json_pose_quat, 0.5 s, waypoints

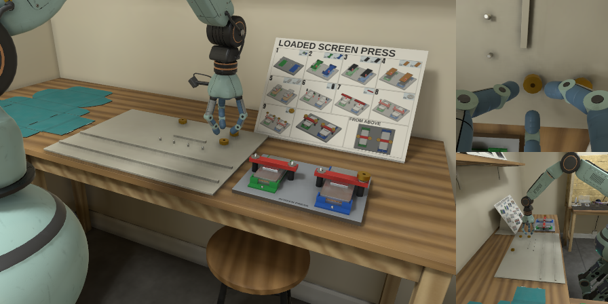R 558 -102 59, 0 0 -100, 91 -43 0, 33, tips 0 -25 147, 21 12 146, -21 13 146. Base. Camera -289 -496 424, 83 37 -42, 42 -91 3
{"arm": {"position": [0.558, -0.102, 0.059], "rotation": [0.000, 0.844, 0.536, 0.003], "gripper": 0.033, "thumb": [0.000, -0.025, 0.147], "index": [0.021, 0.012, 0.146], "middle": [-0.021, 0.013, 0.146]}, "base": [0.000, 0.000, 0.000]}

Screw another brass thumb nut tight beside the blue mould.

{"arm": {"position": [0.559, -0.102, 0.024], "rotation": [0.000, 0.845, 0.535, 0.003]}}
